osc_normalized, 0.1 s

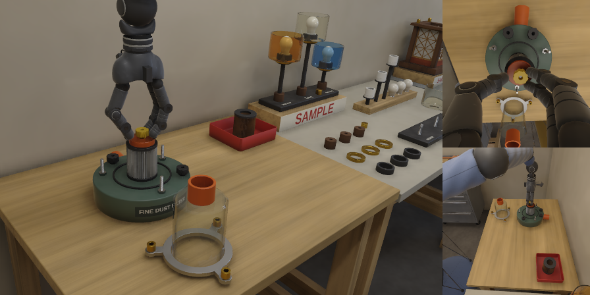R 896 -23 961, 0 0 -100, -49 -87 1, 31, tips 0 -26 176, 15 28 179, -15 27 179. Camera 387 713 1345, 35 -83 -43, -91 -42 7

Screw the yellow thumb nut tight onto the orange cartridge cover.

[-0.050, -0.033, -0.003, 0.000, 0.000, 0.000, 0.63, 0.000, 0.000, 0.000, 0.000, -0.009, -0.004, 0.000, 0.000, 0.000]
